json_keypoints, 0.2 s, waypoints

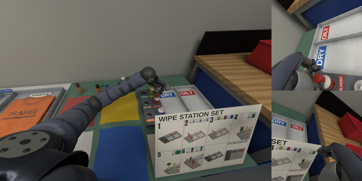R 390 -290 332, 0 0 -100, 100 0 0, 96, tips 15 -12 123, 21 106 124, 4 106 125, -13 107 122, -28 104 102. L 584 80 110, 0 0 -100, -92 40 0, 14, tips 15 -29 124, 25 -57 125, 7 -59 126, -10 -43 56, -22 -42 51. Base. Head 24 44. Camera 125 33 566, 66 29 -69, 41 -91 0
{"right": {"points": [390.1, -289.8, 452.2, 332.0, -289.8, 332.2, 448.0, -289.8, 332.2], "thumb": [14.9, -12.0, 123.1], "index": [21.1, 105.6, 124.2], "middle": [3.9, 106.3, 125.3], "ring": [-12.5, 106.7, 121.6], "little": [-28.2, 104.4, 102.2]}, "left": {"points": [584.5, 79.8, 229.5, 568.8, 86.6, 109.5, 599.8, 73.3, 109.5], "thumb": [15.0, -29.2, 124.3], "index": [25.1, -57.2, 125.3], "middle": [6.7, -58.5, 125.8], "ring": [-10.0, -43.3, 55.6], "little": [-21.9, -41.7, 50.9]}, "base": [0.0, 0.0, 0.000], "head": [0.419, 0.767]}

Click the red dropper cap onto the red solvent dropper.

{"right": {"points": [390.2, -289.7, 452.1, 332.2, -289.7, 332.2, 448.2, -289.8, 332.1]}, "left": {"points": [584.8, 79.8, 225.4, 575.2, 83.8, 105.4, 593.7, 75.8, 105.3], "thumb": [16.9, -49.4, 118.0], "index": [21.5, -44.8, 120.4], "middle": [6.0, -47.6, 120.7], "ring": [-10.4, -42.9, 55.7], "little": [-21.2, -40.8, 51.4]}, "base": [0.0, 0.1, 0.000], "head": [0.417, 0.767]}
